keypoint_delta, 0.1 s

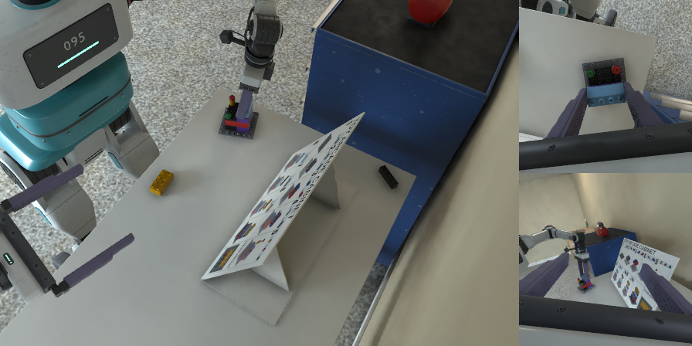R -229 697 417, 72 7 69, 62 36 -69, 128. L -6 979 908, -18 98 4, 18 -1 98, 63. Base. Camera 1824, 3 82 57, 100 -4 0

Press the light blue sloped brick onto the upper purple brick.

R501500500500501500500501500 L500511500498500490502500510 B500500500
